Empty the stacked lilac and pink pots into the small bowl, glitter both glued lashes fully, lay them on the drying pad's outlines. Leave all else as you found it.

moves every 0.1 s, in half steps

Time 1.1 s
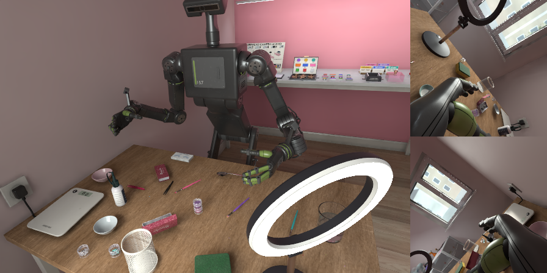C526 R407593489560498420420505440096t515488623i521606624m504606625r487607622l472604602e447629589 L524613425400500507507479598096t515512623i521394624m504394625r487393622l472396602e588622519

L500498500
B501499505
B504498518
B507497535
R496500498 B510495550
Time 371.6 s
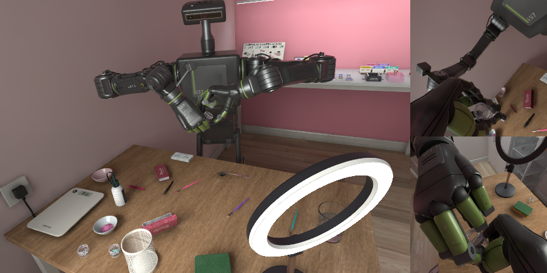C526 R493583440537578551546533417001t518532623i517549624m506546560r490543556l478542551e403551480 L497572440443582498572548449044t515483625i524424625m506424625r490460566l479461559e598549471

hold
Rt501524492i504478489 Lt500498499i500501500m500499500
Lt500494500i500505500m500504500
Lm500505500
Li500504500
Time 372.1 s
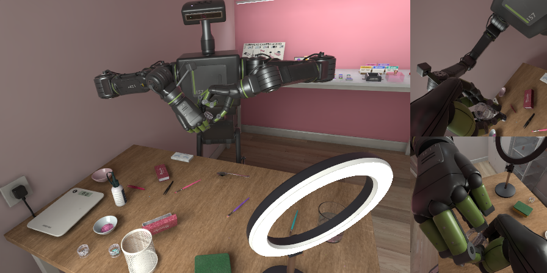C526 R493583440537578551545533417001t517531623i517550624m506546560r490543556l478542551e403551480 L497572440443582498571548449036t516479624i524428625m506426625r490460566l479461559e598549471

Lt499496500i500504500m500505500
Lt499496500i500504500m500505500
Lt500495500i500504500m500505500
Lt500495500i500504500m500505500
Lt500500499i500499500m500505500
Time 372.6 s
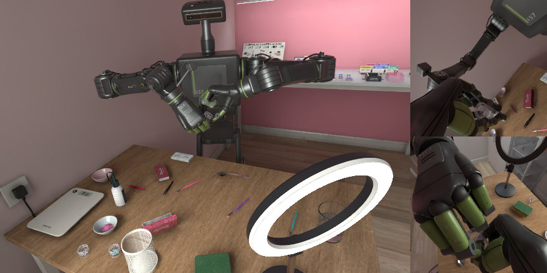C526 R493583440537578551545533417001t517531623i517550624m506546560r490543556l478542551e403551480 L497572440443582498571548449026t515474625i524433625m506433625r490460566l479461559e598549471

Li500499500m500502500
Lt501484495i499507498m500505497r500500499l500500499
Lt503473492i498513497m500510496r500500497l501500497
Lt502481495i499509498m500507497
Lt502480494i499510497m500509496r500500497l501499497
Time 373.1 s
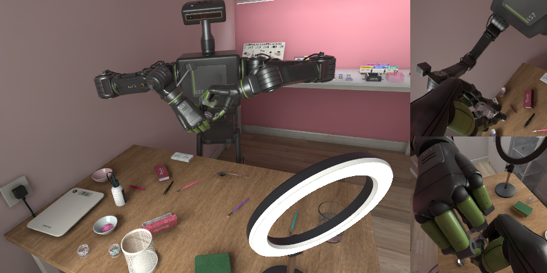C526 R493583440537578551545533417001t517531623i517550624m506546560r490543556l478542551e403551480 L497572440443582498571548449023t515472624i524433625m506435625r490460563l479461557e598549471

Lt502477492i498513496m500511495r500500497l501499497
Lt502475492m500512495
Lr500500497l500500498
Lr500500497l500500498
L498498504492510499500l500500498
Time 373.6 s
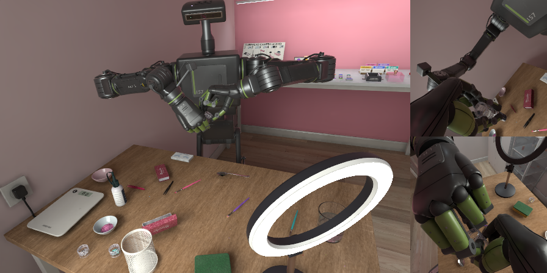C526 R493583440537578551545533417001t517531623i517550624m506546560r490543556l478542551e403551480 L497572440443582498571548449022t515472624i524433625m506435625r490460559l479460553e598549471

L498498504481526499500
L498498504477536499500r499499498l500499499
L497498501475538498500
L497498501473538498500
L498498504475538498500r500498499l500499499
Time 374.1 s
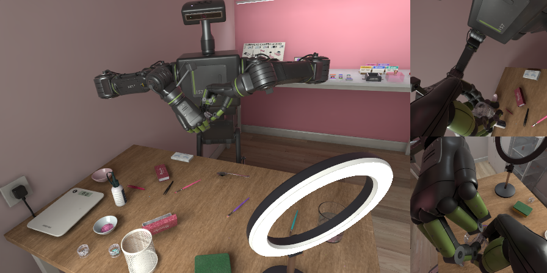C526 R493583440537578551545533417001t517531623i517550624m506546560r490543556l478542551e403551480 L497572439443582498552534421022t516472624i523433625m506435625r490459557l479459552e590549466

L498496504475538498500
L498496504475538498500
L498498504472538499500
L498498504474538500500
L501498503475538498500
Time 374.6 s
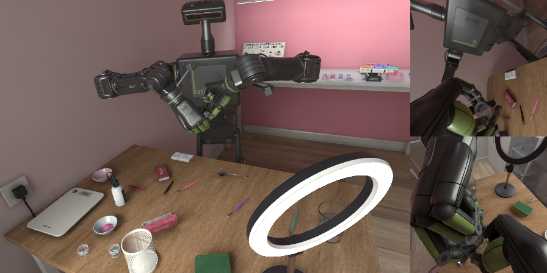C526 R493583440537578551545533417001t517531623i517550624m506546560r490543556l478542551e403551480 L496572440443582498520511403022t516472624i523433625m506435625r490458556l478458551e580546463

Rt503524492 L499498502473538498500
Rt503526491i504476488 L498498504473538498500t501473491i499514496
Rt503524492i504478489 L500496504475538498500t501470488i498516495m499513494
L500496504475536498500
L501498503475536498500e478478500
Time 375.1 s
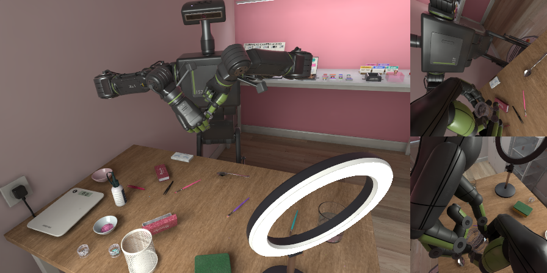C526 R493583440537578551545533417001t518531623i517550625m506546560r490543556l478542551e403551480 L496572440443582498487489401022t515471624i524433625m506435625r490458556l478458551e573542461

L501498503475538498500t502467486i498517494m500515493
L498498504475538498500t503466485i498519493m500516493
L498498504475538498500
L501498503474538500500i497518494
L501498503481528499500
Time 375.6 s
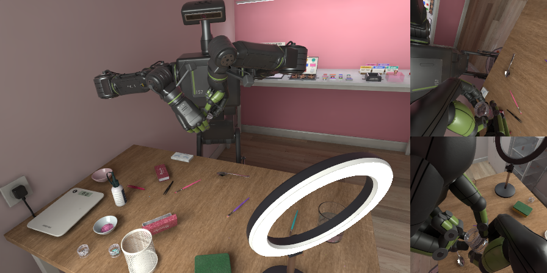C526 R493583440537578551545533417001t518531623i517550624m506546560r490543556l478542551e403551480 L496572440443582498451464420021t515471624i525434625m506435625r490458556l478458551e569538461

L501498503492512499500
L501498503
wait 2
Rt500524492
hold
L503498503
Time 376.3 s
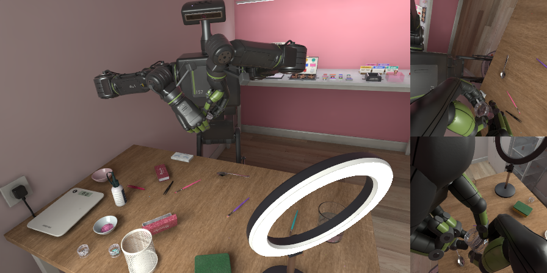C526 R493583440537578551545533417001t518531623i517550624m506546560r490543556l478542551e403551480 L496572440443582499447462424021t516471624i525434625m506435625r490458556l478458551e568537461

hold
hold
Rt501528489i505473485 L503498503498502499500
Rt502532487i506470482 L503498503487516499500
Rt502533485i507469480 L501498503478530500500e499472508
Rt502533486i506470481 L501496503475536498500t503467486i496519493
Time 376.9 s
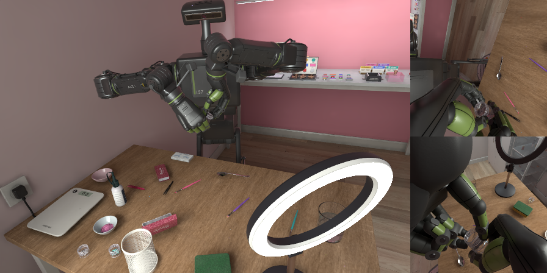C526 R493584440537578551545533417000t518532623i518548624m506546560r490543556l478542551e403551480 L496572440443582498439456434021t516471624i525434625m506435625r490458556l478458551e569535462

Ri506471482 L503496503475536498500
L503498503475536498500
L501498503475538498500
L501498503475538498500
L503498503475536498500
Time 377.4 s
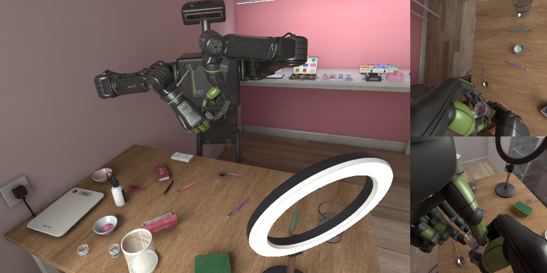C526 R493583440537578551545533417000t518531623i518548623m506546560r490543556l478542551e403551480 L496572440443582498422445470021t516471624i524433625m506435625r490458556l478458551e570532463

Rt501530488i505474486 L503498503475536498500
Rt502533486i506472483 L501498503475536498500
Ri506471482 L501498503475536498500
L501498503475536498500
Rt501527490i505477487 L503498503475536498500
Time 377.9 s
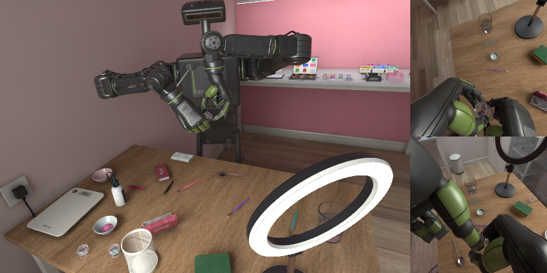C526 R493583440537578551545533417000t518532623i518548623m506546560r490543556l478542551e403551480 L496572440443582498419443512021t516471624i524433625m506435625r490458556l478458551e573531465

Rt500524492i504480490 L503498503475536498500
Rt501527490i505477488 L503498503475536498500t501467486e522496509
Rt501530488i505473485 L501496503475536498500
Rt500524492i504478489 L501496503475536498500
L501498503476536501500
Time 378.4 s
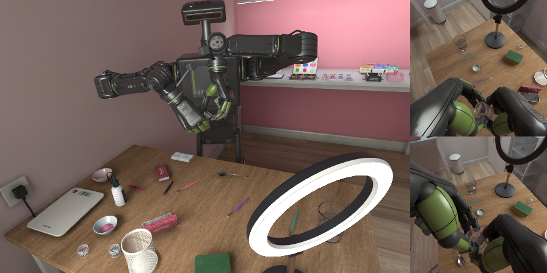C526 R493583440537578551545533417001t517532623i517549624m506546560r490543556l478542551e403551480 L496572441443582498427450548021t516471624i524433625m506435625r490458556l478458551e579530467

Rt501525491i504477488 L501498503476536501500
Rt501524492i504478489 L503498503477534499500
L501498503486520498500
Rt501526491i504476488 L501496503494508500500
Rt501524492i504477489
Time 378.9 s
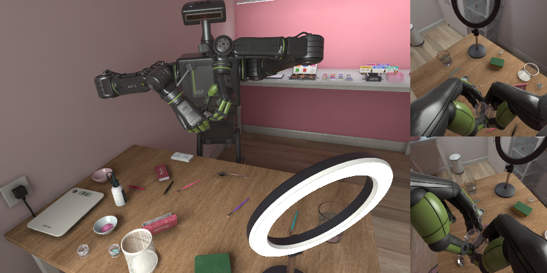C526 R493583440537578551545533417002t517531623i517550624m506546561r490543556l478542551e403551480 L497572441442582499444462573021t515471624i524433625m506435625r490458556l478458551e584532468

Rt501526491i505476487
Rt502531488i506470483 Lt501475491i498515495m500512495
Rt503534485i507468479 Lt500491498i499505499m500504499
Ri507470481 Lt500501500i500499500m500499500
Rt502531487i506473484 Lt500503500i500497500m500497500
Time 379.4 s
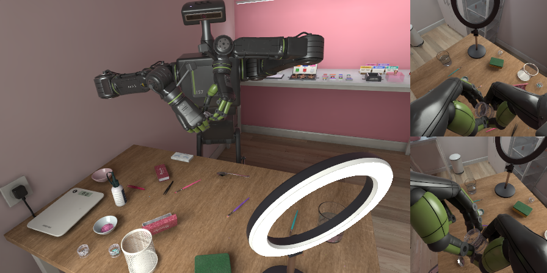C526 R493583440537578551545533417000t517531623i518547623m506546560r490543556l478542551e403551480 L497572441442582499444462573023t516472624i524433625m505435625r490458556l478458551e585532468

Rt501524492i504481491 Lt500504500i500495500m500495500
Lt499511500i500490500m500490500r500500503l500501504
Ri504480490 Lt499509500i499493500r500501504l500501503
Ri504477488 Lt500505500i499498500m501495500r500500505l501502506
Lt500501500m501500500r500501504l500501503
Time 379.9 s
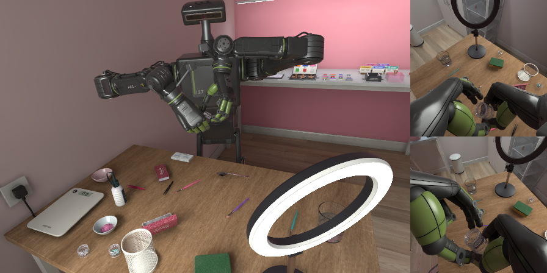C526 R493583440537578551545533417002t517531623i517549624m506546561r490543556l478542551e403551480 L497572441442582499444462573044t515482624i524423625m506424625r490458560l478460555e585532468

Lr500500503l500500503
Lr500500502l500500502
L499498502r500500502
L498498499r500500502
L498498499l501500501
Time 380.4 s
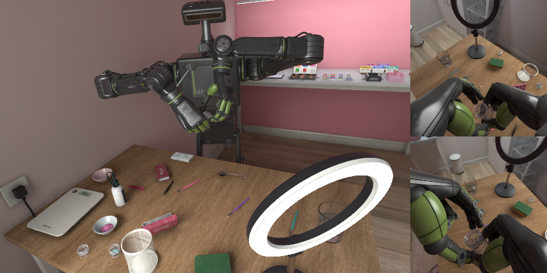C526 R493583440537578551545533417001t516531623i518549624m506546561r490543556l478542551e403551480 L497572440442582499444462573042t515482624i523425625m506425625r490459564l478460558e584532468

L498498499504494500500r500501501
L498498499525464502500r500501501
L500498500547432502500
L500498500556418501500l500501501
L500498500558416500500e450494486
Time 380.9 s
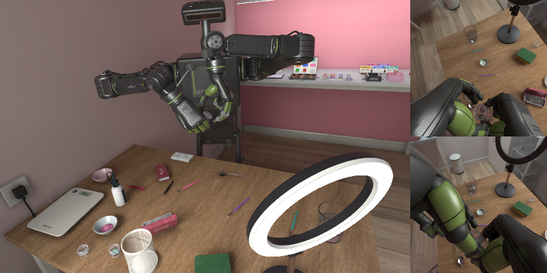C526 R493583440537578551545533417001t516531623i518549624m506546561r490543556l478542551e403551480 L496572440442582498420444521042t514482624i523425625m506425625r490459566l479461559e576531465

Rt503525492i503479489 L499500502558418502500
Rt504526491i504477488 L502498501558416502500t502500500
Rt504530488i504474485 L502500501559416503500t502501500
Rt504525491i504479489 L502500501559416503500t502501500
Rt503524492 L501500503558416502500t501501500
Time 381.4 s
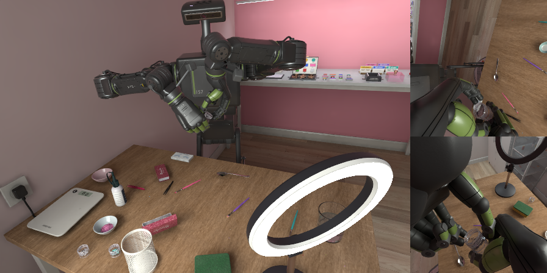C526 R493583440537578551545533417001t518531623i517548624m506546561r490543556l478542551e403551480 L496572439443582499442458430041t515481624i523425625m506425625r490460566l479461560e568534462

Rt502524492i504480490 L503500503558416502500e515524495
L503500503558416502500t499500500
L503498503558416502500
L503500503558416502500
L503502503557416504500
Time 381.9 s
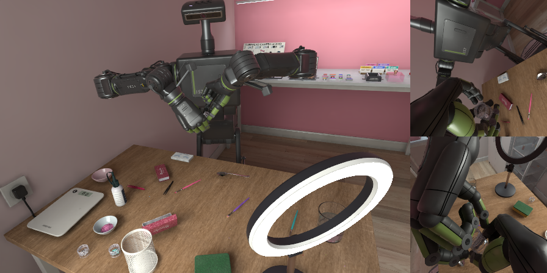C526 R493584440537578551545533417001t518531623i517549624m506546561r490543556l478542551e403551480 L497572440443582499515509401041t514481624i523425625m506425625r490460566l479461560e577542462

L503500503557418504500t502501501
L501498503555422503500t501501500
L500498504534452501500
hold
L498498504500498500500
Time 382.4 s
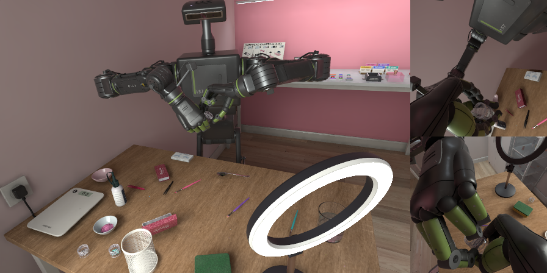C526 R493583440537578551545533417001t518531623i517549624m506546561r490543556l478542551e403551480 L497572440443582499555538425042t515482624i523425625m506425625r490460566l479461560e591547467

hold
hold
Lt500495500i500505500m500505500
hold
Li500505500m500505500
Lt500496500i500505500m500505500
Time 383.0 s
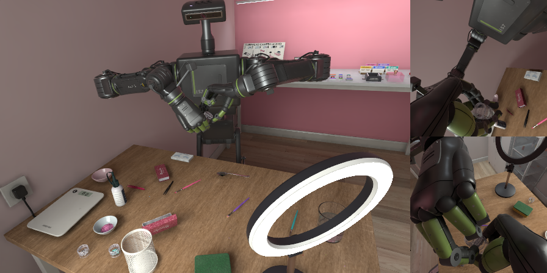C526 R493583440537578551545533417001t518531623i517549624m506546561r490543556l478542551e403551480 L497572440443582499555537425033t515478624i523430625m506430625r490460566l479461560e591547467

Li500505500m500505500
Rt500524492i504479489 Lt500496500i500505500m500505500
L499500502t500496500i500506500m500500499
Rt500526491i505477488 Lt500496500i500501499
Rt500529489i505474486 Lt500489497i499507498m499508497r500500499l500499499
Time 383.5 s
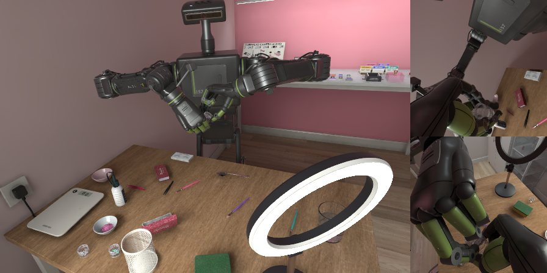C526 R493584440537578551545533417001t518531623i517548624m506546561r490543556l478542551e403551480 L497572440443582499555537425026t516474624i524434626m507432625r490460566l479461560e591547467

Rt501532487i506472483 Lt502477492i498513495m499515495r500500497l501500497
Rt500525491i505477488 L499498502t502477492i498514496m499515495
Rt500527490i505476487 Lt502476492i498515496m500515495r500500497l501499497
Rt501531488i506474485 Lt502473490i498516495m500516494r500500497l501500497
Rt501534485i506470481 Lt503469488i498517494m500517493
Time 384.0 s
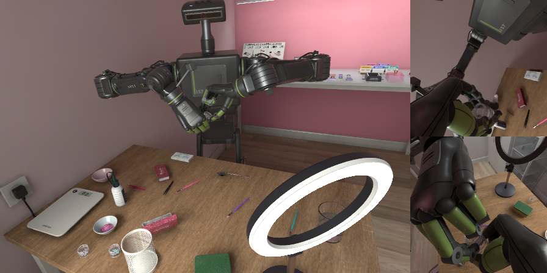C526 R493583440537578551545533417001t518531623i517548624m506546561r490543556l478542551e403551480 L497572440442582499555538425022t516472624i524436625m507434625r490460561l479461555e591547467

Lt503467486i497518493m499518492r500500497l500500498
Ri506471482 L499498502497502501500l500500498
Rt501533486 L499498502489516500500r500499497l500500498e483492493
L499498502478530500500
L499498502475536498500l500499499
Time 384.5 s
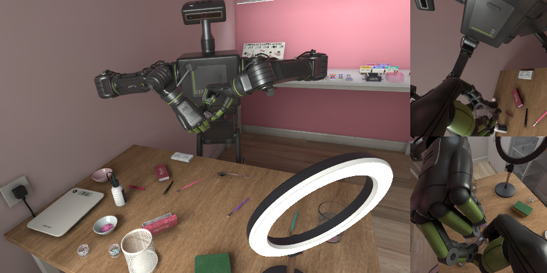C526 R493583440537578551545533417001t518531623i518547623m506546561r490543556l478542551e403551480 L497572440442581499542529414022t517472624i523435625m506434625r491459558l479461553e588546466

L499498502473536498500r499499498l500499499
L499498502473538498500
L499498502474538500500t500469486r499499499l500499499
Rt500527490i504478488 L499498502474536500500
Rt499524492i503481491 L499498502475536498500
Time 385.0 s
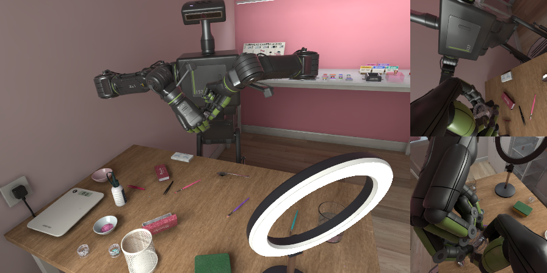C526 R493583440537578551545533417001t518531623i518548624m506546561r490543556l478542551e403551480 L497572440442581499510506401022t517472623i523435625m506434625r490458556l478459551e579543463

Rt500526491i504479489 L499498502473538498500
Rt500524491i504479489 L499496502472538499500
Rt500526491i504476487 L499496502474536500500
Rt500524492i504479489 L499496502475536498500t499469487r500499499l500499500
L499498502473536498500t498472489i499517494m500515493
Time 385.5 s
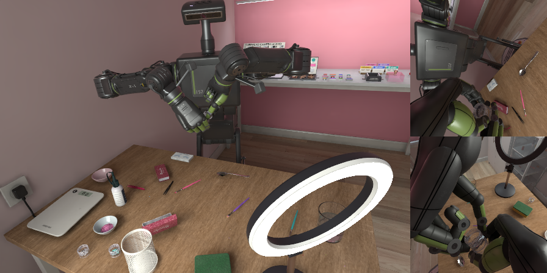C526 R493583440537578551545533417001t518531623i518548624m506546561r490543556l478542551e403551480 L497572440442582499475481405022t517472623i523435625m506435625r490457556l478459551e572540461

L501498503473536498500t498469487i498518493m500517492
L501498503474538500500
L501498503474538500500
L499496502475536498500i498517494
L499496502475536498500e490480504
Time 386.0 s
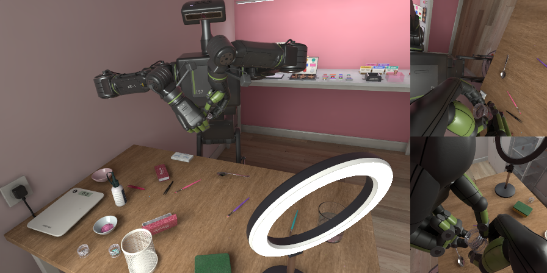C526 R493583440537578551545533417001t518531623i518548624m506546560r490543556l478542551e403551480 L497572439442582500447462424022t515472623i523436625m507434625r490457556l478458551e569537461

L498496504472536499500
L500496504472536499500
L501496503474538500500
L501498503475538498500t500475491i497512496m499514494l500500499
L501498503475536498500t500478493i498511496m499513495e504474510
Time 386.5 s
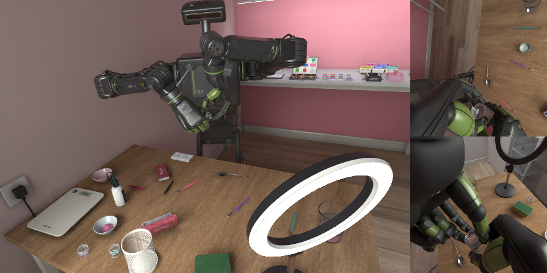C526 R493583440537578551545533417001t517531623i518548624m506546560r490543556l478542551e403551480 L496572440442582499426447458022t515472623i524437625m507434625r490457556l478458551e569533463

L501496503474536500500
L501496503474536500500t501474491i498513496m499514495l501500500
L501498503475536498500t501475491i498512496m499513495
L501498503475536498500t500477492i498510496m500512495e512490507
L501498503474538500500t500476491i498512496m500513494
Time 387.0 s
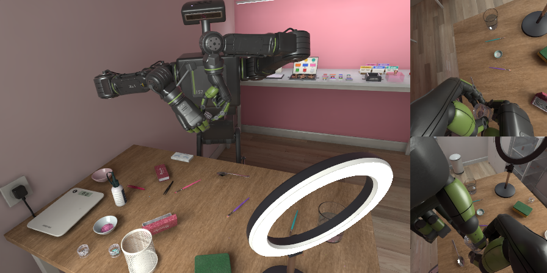C526 R493583440537578551545533417001t517530623i518548624m506546560r490543556l478542551e403551480 L496572440442582499418442504022t515472624i524437625m506434625r490457555l478458550e572528465

L500496504474538500500t501472490i497513496m500515494
L502496505474536500500t500476492i497512497m500513495
L501498503475536498500t500472490i497514495m500515494
Rt501529489i504477488 L501498503475536498500t500469488i497517494m500517493
Rt501532487i505474485 L501498503472538499500t499468486i498518493
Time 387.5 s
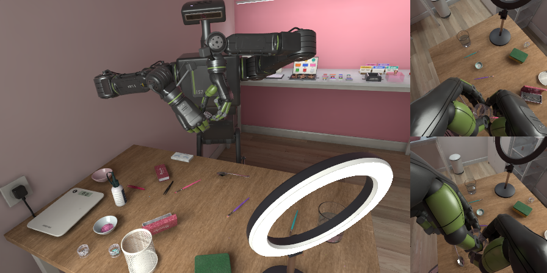C526 R493583440537578551545533417001t517531623i518548624m506546560r490543556l478542551e403551480 L496572440443582499427449545021t519472624i523436625m507435625r490457555l478458550e577528467

Rt502535485i506471482 L500498504472538499500t498468487
L500498504474538500500t496468487
L501498503477534499500t494468487i497517494
L501498503485522500500
Ri506473484
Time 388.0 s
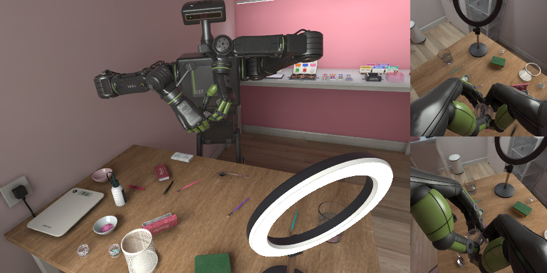C526 R493583440537578550545532417000t518531623i518547623m506546559r490543556l478542551e402551481 L497572440442582500442460571020t522472624i525436625m507436625r490457555l478458550e584530469

Lt491468486m499514493
R499498502500500500500 L499498502500500500500
hold
hold
Lt490469486m500515493
hold
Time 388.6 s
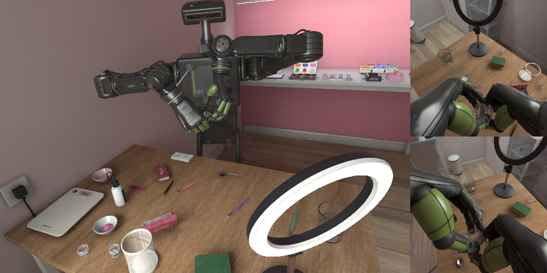C526 R493583440538578550544532416001t519531623i517548623m506546559r490543556l478542551e402551481 L496572440442582500442459570020t521471623i525436625m506436625r490457555l478458550e584530469

Rt500531487i506474485m500500502
Rt499515496i502488495 Lt489469487
Rt500499500i500501500m500500501
Rt500498500i499502500
Rt499497499i497503499
